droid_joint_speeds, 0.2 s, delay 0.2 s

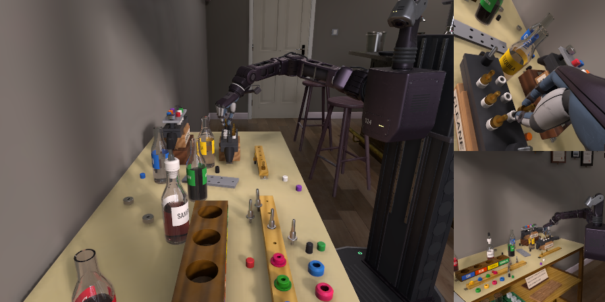R joints 117 65 -120 96 93 -43 9, 556 -287 926, 9 0 -100, 92 38 8, 3, tips 14 28 104, 14 49 106, 5 38 54, -9 36 48, -18 34 43. Torso joints 550. Base. Camera 870 830 1245, -26 -90 -35, -96 28 -1

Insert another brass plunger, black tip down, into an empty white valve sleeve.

[-0.09, 0.00, -0.01, -0.01, -0.05, 0.09, 0.01, 1.00, 0.000, 0.000, 0.000, 0.000, 0.000, 0.000, 0.000, 0.000, 0.000, 0.000, 0.000, 0.000, 0.000, 0.000, 0.000, 0.000, 0.000, 0.000, 0.00]
